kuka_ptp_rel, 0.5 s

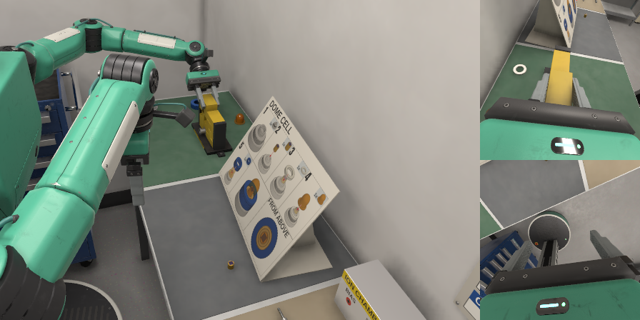R joints 119 53 -86 122 -61 103 -107, 421 -219 315, 0 0 -100, 0 -100 0, 110. L joints 72 71 -78 84 144 -66 -81, 619 386 125, 18 -84 -51, -98 -22 1, 40. Torso joints 631. Camera 483 -848 834, 16 78 -60, 99 -15 7

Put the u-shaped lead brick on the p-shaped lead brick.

L: PTP_REL {A1 -1.26, A2 -0.24, A3 0.09, A4 -0.46, A5 0.17, A6 0.44, A7 -1.22}
L: GRIP(0.0)
